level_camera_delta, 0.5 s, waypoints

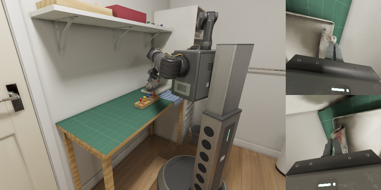R 191 359 1593, -46 82 35, 65 57 -50, 8. L 58 359 1420, -46 81 36, -64 -58 50, 5. Base. Camera 1263, 0 34 94, 100 0 0

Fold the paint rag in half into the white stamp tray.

R543547466497500496499 L543547467496500495502 B500500500
